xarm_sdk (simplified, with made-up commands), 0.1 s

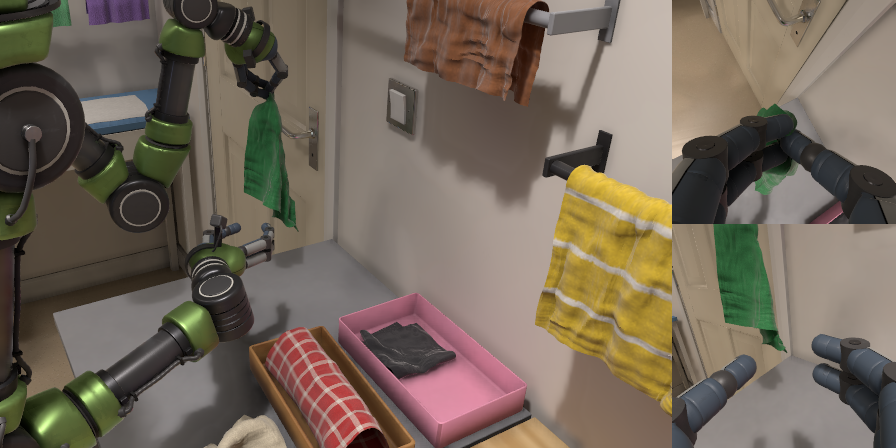R 441 53 228, 77 64 -4, 64 -77 1, 39, tips 0 -29 146, 12 28 147, -12 28 146. L 565 237 416, 41 39 -82, 82 -55 15, 0, tips 0 6 145, 12 -2 146, -12 -4 146. Base. Camera 46 -898 796, 45 76 -47, 86 -50 2
right.set_servo_cartesian([441.1, 52.8, 227.9, 171.5, -87.6, 48.5])
right.set_gripper_position(265)
right.move_thumb(0.0, -28.6, 145.7)
right.move_index(11.5, 27.9, 146.6)
right.move_middle(-11.5, 27.7, 146.5)
left.set_servo_cartesian([564.6, 236.7, 415.6, 169.4, -33.4, 62.3])
left.set_gripper_position(0)
left.move_thumb(0.0, 6.1, 144.6)
left.move_index(11.5, -2.4, 145.8)
left.move_middle(-11.5, -3.7, 146.0)
base.move(0.0, 0.0, 0.0)

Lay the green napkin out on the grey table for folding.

right.set_servo_cartesian([442.9, 63.4, 225.9, 162.5, -88.1, 55.6])
right.set_gripper_position(271)
right.move_thumb(0.0, -29.3, 146.0)
right.move_index(11.5, 28.2, 146.7)
right.move_middle(-11.5, 28.1, 146.5)
left.set_servo_cartesian([566.8, 242.2, 414.9, 169.4, -33.6, 70.8])
left.move_thumb(0.0, -18.6, 129.0)
left.move_index(11.5, 16.6, 134.8)
left.move_middle(-11.5, 15.2, 136.1)
base.move(0.1, 0.0, 0.0)
